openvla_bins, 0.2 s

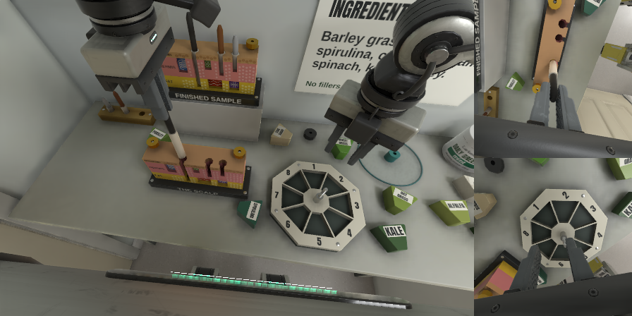R 197 -12 382, 0 54 84, 78 52 -34, 35. L -116 -78 316, 0 54 84, -14 83 -53, 10. Base. Head 5 57. Camera 480, 0 -54 -84

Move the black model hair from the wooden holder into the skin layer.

128 128 128 128 128 128 81 128 129 129 128 128 128 0 128 128 128 128 128
